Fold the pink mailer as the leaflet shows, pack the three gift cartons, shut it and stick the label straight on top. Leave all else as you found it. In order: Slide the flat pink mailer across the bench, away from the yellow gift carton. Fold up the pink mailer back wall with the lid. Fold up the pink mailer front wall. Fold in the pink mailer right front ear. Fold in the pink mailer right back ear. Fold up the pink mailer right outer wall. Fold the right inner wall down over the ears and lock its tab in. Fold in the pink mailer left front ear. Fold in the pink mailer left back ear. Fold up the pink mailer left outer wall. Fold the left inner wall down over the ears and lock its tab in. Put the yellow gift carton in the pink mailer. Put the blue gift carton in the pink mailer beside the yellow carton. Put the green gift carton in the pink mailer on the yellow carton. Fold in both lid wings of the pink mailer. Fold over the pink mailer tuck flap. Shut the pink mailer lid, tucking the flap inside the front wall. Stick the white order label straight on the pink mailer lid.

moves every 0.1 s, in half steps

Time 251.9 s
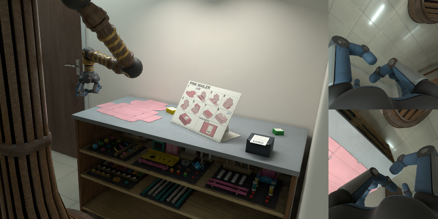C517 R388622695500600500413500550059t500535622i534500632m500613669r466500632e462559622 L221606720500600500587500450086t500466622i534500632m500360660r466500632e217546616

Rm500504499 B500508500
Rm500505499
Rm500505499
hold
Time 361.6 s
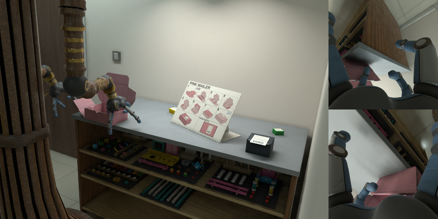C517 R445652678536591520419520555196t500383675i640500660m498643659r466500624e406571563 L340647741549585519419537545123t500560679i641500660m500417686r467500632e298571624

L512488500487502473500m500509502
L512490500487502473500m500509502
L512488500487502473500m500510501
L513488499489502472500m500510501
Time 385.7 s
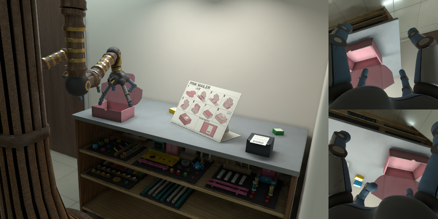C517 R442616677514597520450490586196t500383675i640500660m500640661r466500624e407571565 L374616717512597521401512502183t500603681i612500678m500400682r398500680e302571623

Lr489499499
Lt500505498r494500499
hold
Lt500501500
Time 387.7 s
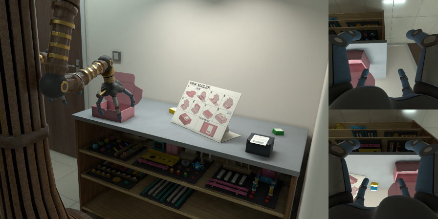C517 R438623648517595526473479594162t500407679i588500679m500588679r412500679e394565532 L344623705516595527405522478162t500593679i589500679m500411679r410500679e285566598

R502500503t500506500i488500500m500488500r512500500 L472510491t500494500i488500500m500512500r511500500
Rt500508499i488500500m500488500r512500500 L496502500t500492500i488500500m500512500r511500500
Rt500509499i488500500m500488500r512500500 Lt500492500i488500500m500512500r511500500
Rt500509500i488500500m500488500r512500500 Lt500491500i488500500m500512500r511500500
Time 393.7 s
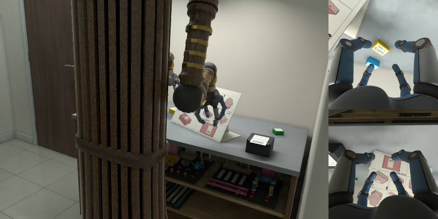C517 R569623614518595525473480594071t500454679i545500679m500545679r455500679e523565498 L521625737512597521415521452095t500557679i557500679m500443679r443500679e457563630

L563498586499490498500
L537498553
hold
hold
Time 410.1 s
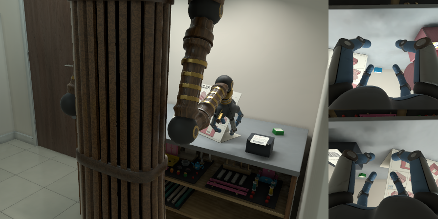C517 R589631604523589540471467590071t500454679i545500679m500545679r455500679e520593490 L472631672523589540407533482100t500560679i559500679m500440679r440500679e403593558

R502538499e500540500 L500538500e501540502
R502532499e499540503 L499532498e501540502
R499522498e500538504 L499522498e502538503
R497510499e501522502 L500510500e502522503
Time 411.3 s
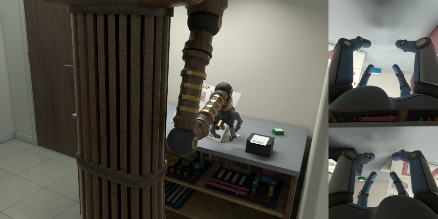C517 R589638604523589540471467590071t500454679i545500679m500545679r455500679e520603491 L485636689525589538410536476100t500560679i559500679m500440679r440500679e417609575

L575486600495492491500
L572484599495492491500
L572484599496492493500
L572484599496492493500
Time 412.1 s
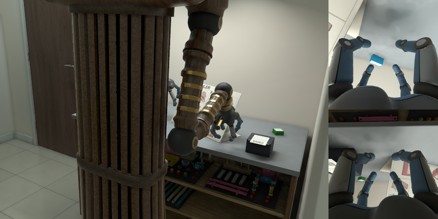C517 R589638604523589540471467590071t500454679i545500679m500545679r455500679e520603490 L520631734530589533418542462100t500560679i559500679m500440679r440500679e454607621

L571484597495492491500
L572484599496492493500
L572486599496490493500
L571486597496490493500
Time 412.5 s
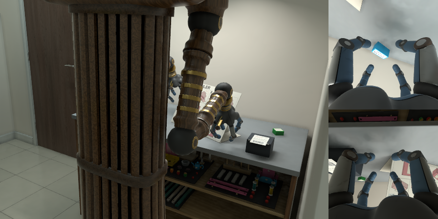C517 R589638604523589540471467590071t500454679i545500679m500545679r455500679e520603490 L537628756533589530423544454100t500560679i559500679m500440679r440500679e469595641

L570486596498492492500
L569486594498492492500
L545488564499494494500
L516494523
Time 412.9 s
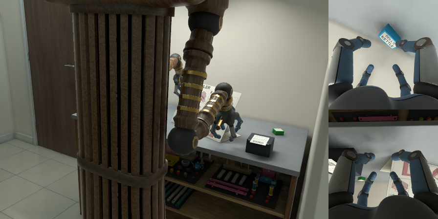C517 R589638604523589540471467590071t500454679i545500679m500545679r455500679e520603490 L549625773535589529427545450100t500560679i559500679m500440679r440500679e480578659

hold
hold
hold
hold
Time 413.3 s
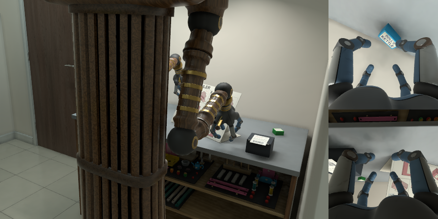C517 R589638604523589540471467590071t500454679i545500679m500545679r455500679e520603490 L549625773536589530427546450100t500560679i559500679m500440679r440500679e479579658

L500538491490498506500
L499574487480496509500
L502582495485496506500
L502572503
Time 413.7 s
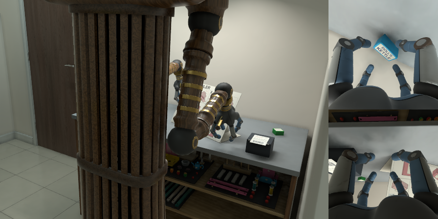C517 R589638604523589540471467590071t500454679i545500679m500545679r455500679e520603490 L550641772531593521426537444100t500560679i559500679m500440679r440500679e481574662

L502554503
L500536500
L498516501
L497504499
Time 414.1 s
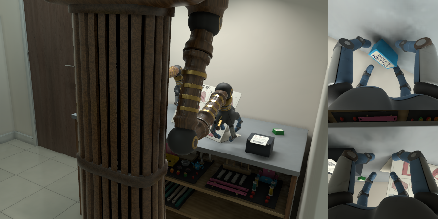C517 R589638604523589540471467590071t500454679i545500679m500545679r455500679e520603490 L550648772531593522426538444100t500560679i559500679m500440679r440500679e481573664

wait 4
L499496498
hold
L499496498
hold
hold
Lt500498500i497500500m500502500r503500500
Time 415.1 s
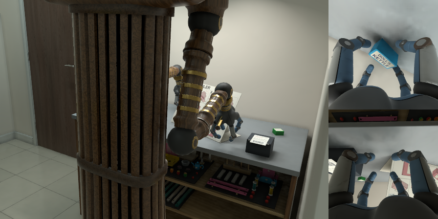C517 R589638604523589540471467590071t500454679i545500679m500545679r455500679e520603490 L550648772531593522426538444100t500560679i559500679m500440679r440500679e481573664

Lt500492500i491500500m500508500r509500500
Lt500488500i488500500m500512500r512500500
Lt500497500i499500500m500503500r502500500
Lt500497499i494500498m500506499r506500498
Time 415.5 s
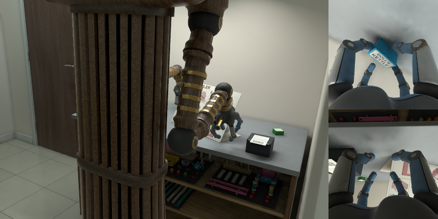C517 R589638604523589540471467590071t500454679i545500679m500545679r455500679e520603490 L550648772531593522426538444084t500551679i552500679m500448679r448500679e481573664

Lt500495498i490500497m500508498r510500497
Lt500491498i486500497m500513497r514500497
Li487500497r513500497
hold
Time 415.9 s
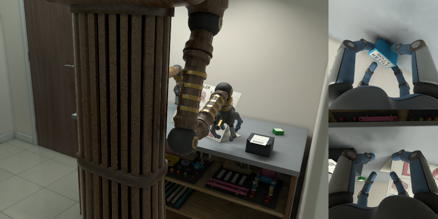C517 R589638604523589540471467590071t500454679i545500679m500545679r455500679e520603490 L550648772531593522426538444064t500544677i550500678m500459676r450500678e481573664

Lm500502500
Li489500497m500499500r511500497
Lt500501500i490500497r510500497
Li491500498m500497501r509500498
Lt500502501
hold
Lt500499500i489500497m500501499r511500497
Lt500499499m500501499r510500497
Li490500498
L499492498t500501500m500499501
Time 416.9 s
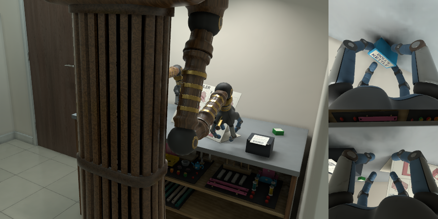C517 R589638604523589540471467590071t500454679i545500679m500545679r455500679e520603490 L550648772531593522426538444065t500544677i550500678m500459676r450500678e481573664

L498472497t500500501i489500497m500500501
L497450495503500498500t500499500i488500497m500501500r511500497
L492438491510502494500e496532465
L487434482518502492500i489500497m500500499r510500497
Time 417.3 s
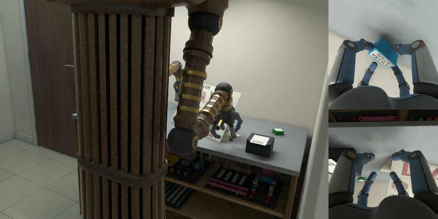C517 R589638604523589540471467590071t500454679i545500679m500545679r455500679e520603490 L549638772533591525427541446065t500543677i550500679m500459676r450500678e480577660

L480436468518502492500t500504502i497500500m500493503r503500501
L458458439512504498500m500493503
L437482409506506503500
L425498393503506505500i495500500r505500500
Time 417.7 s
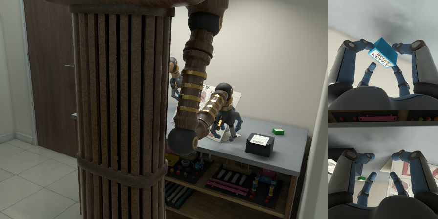C517 R589638604523589540471467590071t500454679i545500679m500545679r455500679e520603490 L540628759535587534426548453074t500547679i550500679m500453679r449500680e472592644

L422500388499508507500r506500499
L422502386498508508500i494499499r506500498
L422502386499508510500i493499498r507500498
L421502384499508510500
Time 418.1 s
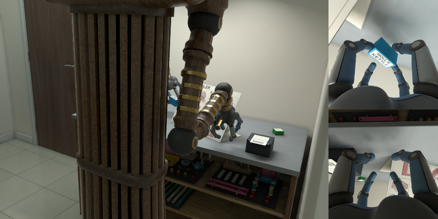C517 R589638604523589540471467590071t500454679i545500679m500545679r455500679e520603490 L523628735532589533421544457075t500547679i550500680m500453679r450500680e458605625

L421502384498508508500i492500498r507500498
L421502384498508508500i492500498r508500497
L419502385499508510500
L419502385499508510500i491500497r509500497
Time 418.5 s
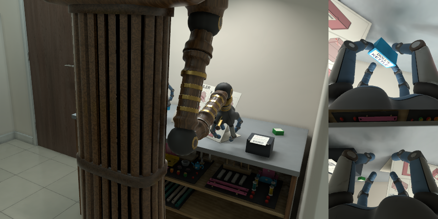C517 R589638604523589540471467590071t500454679i545500679m500545679r455500679e520603490 L505628710528590532416540462075t500547679i550500680m500453679r450500679e442611605

L422502386498508508500
L422502386498508508500i490501497r509500497
L421504384498508508500r510500497
L422510388498508508500i489501497
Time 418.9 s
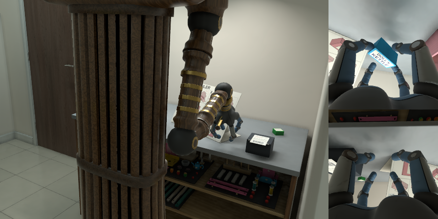C517 R589638604523589540471467590071t500454679i545500679m500545679r455500679e520603490 L487629685525592531412535467075t500547679i550500679m500453679r450500679e424611583

L424516391498508508500r511500497e412472401
L428530398498506508500e409462400
L433544407498506508500i488500496e412450398
L439558413497506506500r512500497
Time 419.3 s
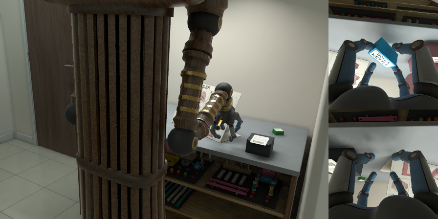C517 R589638604523589540471467590071t500454679i545500679m500545679r455500679e520603491 L471635663521594529409529471075t500547679i550501679m500453679r450500679e404603560

L443572415498506505500i487499496
L443580415498506505500r513500497
L443580415498506505500
L442582418500504504500i487500496r514500497
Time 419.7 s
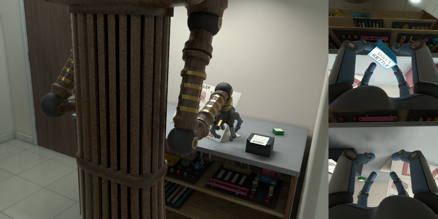C517 R589638604523589540471467590071t500454679i545500679m500545679r455500679e520603491 L458652645518595527406525475075t500547679i549500679m500453679r450500679e387587540

L445582419500504504500i486500496
L459558440500504504500
L481524474499502503500r515500496
L497504495i485500496
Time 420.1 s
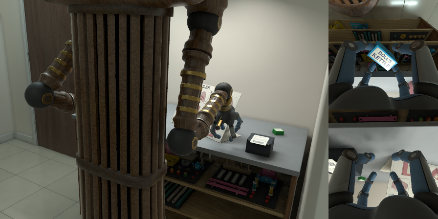C517 R589638604523589540471467590071t500454679i545500679m500545679r455500679e520603491 L449664632516595527405522478075t500547679i549500679m500453679r450500680e380576530

Lr516500495
hold
Li484500496
L501500502r517500495
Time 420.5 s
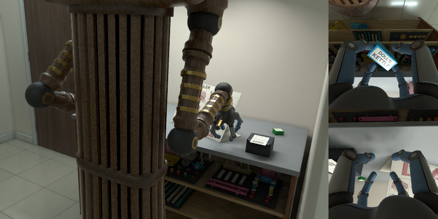C517 R589638604523589540471467590071t500454679i545500679m500545679r455500679e520603491 L449664632516595527405522478075t500547679i549500679m500453679r451500679e380576530

L501502502
L501502502
R500500500 Li483500496r518500495
Li483500495
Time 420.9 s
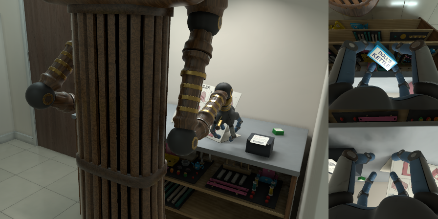C517 R589638604523589540471467590071t500454679i545500679m500545679r455500679e520603491 L449665633516595527405522478075t500547679i549500679m500453679r451500679e380576530

Li482500495r518500494
R505496493502506503500
R524482466503528514500 Lr518500494
R543470441506552527500 Li481500494r519500494
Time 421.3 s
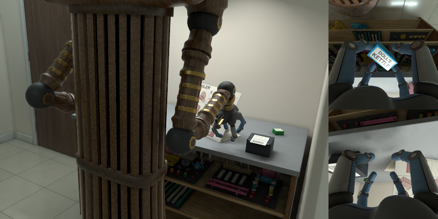C517 R592636599523590538488464592071t500454679i545500679m500545679r455500679e518603491 L449665633516595527405522478075t500547679i549500680m500453679r451500679e380576530

R549464433508562530500
R552466434506564531500
R560466448505564529500 Li480500494
R569470468504562528500
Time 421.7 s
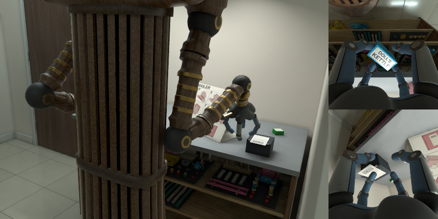C517 R604628585519592533540461583071t500454679i545500679m500545679r455500679e516606501 L449665632516595527405522478075t500547679i549500679m500453679r451500679e380576530

R581476505502558524500e579534586 Li480501493r520500493
R590484541501552522500e608530593 Li479501493
R588492570500540516500e602522608
R583496586500530512500 Li479500493
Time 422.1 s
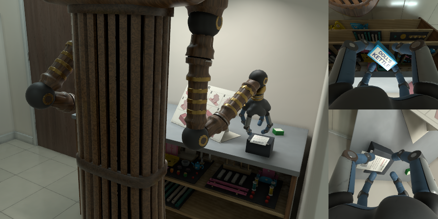C517 R623626595516594529572469562071t500454679i545500679m500545679r455500679e536612522 L449665633516595527405522478075t500547679i549501679m500453679r451500679e380576530

R579496591500528509500 L500500500r521500493
R577496592502528508500
R576498590501526506500 Li478499492
R578498589501526506500
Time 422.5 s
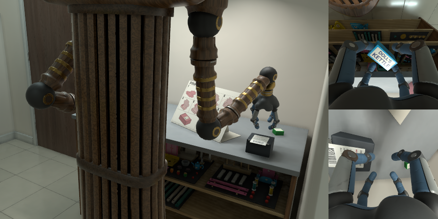C517 R641625615514595526586475545071t500454679i545500679m500545679r455500679e553610546 L449665633516595527405522478075t500547679i549500679m500453679r451500679e380576530

R579496591501526506500 Lr522500492
R579496591501526506500
R578496589501526506500 Li478500492
R577498587501528506500
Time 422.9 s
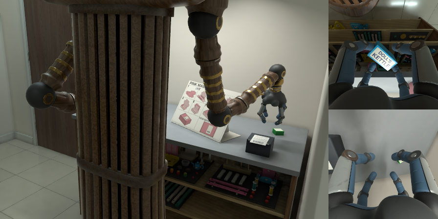C517 R659625635512596523595481526071t500454679i545500679m500545679r455500679e568602567 L449665633516595527405522478075t500547679i549500679m500453679r451500679e380576530

R577498587503528505500 Li477500492
R578496589502526503500 Lr523500492
R578496589500526504500
R572496583502526503500
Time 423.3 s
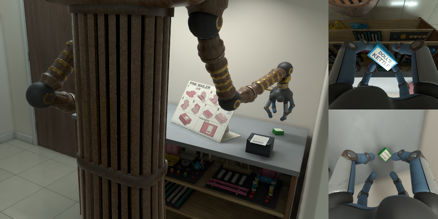C517 R677625654511597521599487506071t500454679i545500679m500545679r455500679e583588585 L449665633516595527405522478075t500547679i549500679m500453679r451500679e380576530

R544496549503516501500 Lr523500491
R514498513 Li476500491r524500491
hold
hold
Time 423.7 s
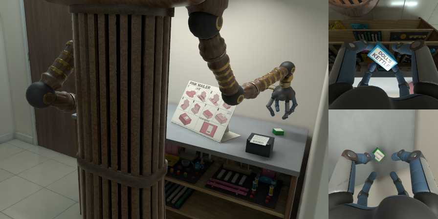C517 R681625658512597521599488501071t500454679i545500679m500545679r455500679e587582590 L449665633516595527405522478075t500547679i549500679m500453679r451500679e380576530

hold
hold
Lr525500491
R498498501 Li475500491
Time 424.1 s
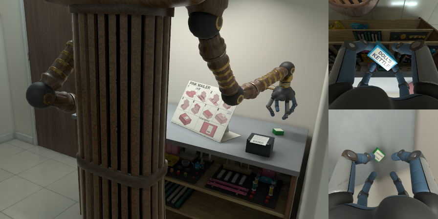C517 R681625659512597521599487502071t500454679i545500679m500545679r455500679e587583590 L449665633516595527405522478075t500547679i549500679m500453679r451500679e380576530

hold
R499498498
hold
Lr526500490
R499512503493500504500
